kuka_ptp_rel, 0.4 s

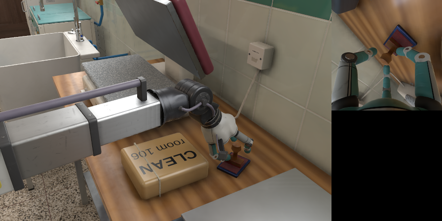R joints -6 118 120 -5 -53 -112, 874 72 69, 61 0 -79, -39 87 -30, 51, tips 0 -34 146, 29 17 147, -29 17 147. Torso joints 634. Camera 399 -442 573, 39 78 -50, 90 -45 0

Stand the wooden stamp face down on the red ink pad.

PTP_REL {A1 -0.02, A2 -1.1, A3 -1.1, A4 -0.15, A5 0.48, A6 0.10}
GRIP(51.1)
SET_torso({t1 36.5})
